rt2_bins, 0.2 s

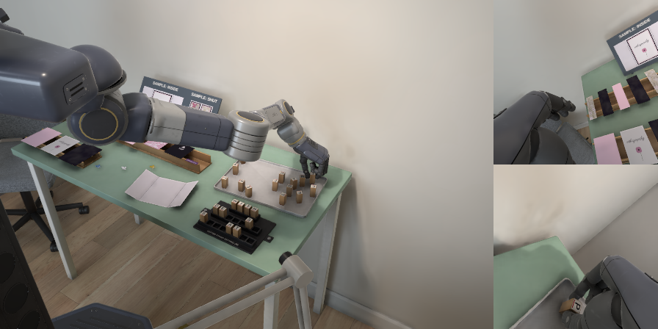R 560 -562 32, -1 -1 -100, 17 -98 0, 4, tips 15 32 125, 16 59 126, 6 44 74, -10 40 66, -21 39 59. L 455 329 321, 0 0 -100, -100 0 0, 96, tips 15 12 123, 21 -106 124, 4 -106 125, -13 -107 122, -28 -104 102. Base. Camera -504 -684 801, 78 25 -57, 30 -95 0

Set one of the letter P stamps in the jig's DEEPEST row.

0 128 128 128 128 128 128 255 128 133 126 129 123 126 128 128 127 128 128 126 128 128 127 128 128 128 128 128 128 0 128 128 128 128 128 128 128 128 128 128 128 128 128 128 128 128 128 128
